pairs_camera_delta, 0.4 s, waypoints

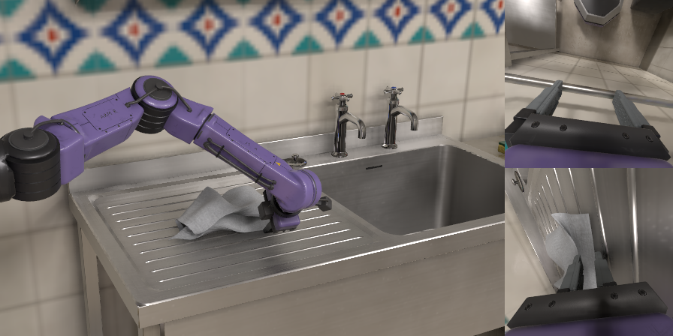R 37 121 1583, -26 37 89, 24 92 -32, 24. L -790 -113 1471, 0 94 34, -90 15 -40, 94. Camera 683, 0 -94 -34

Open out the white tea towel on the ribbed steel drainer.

R: position x=+8 y=-17 z=+19 rotation rx=-5.7 ry=-7.0 rz=-4.7 grip=+10 | L: position x=+1 y=+0 z=+0
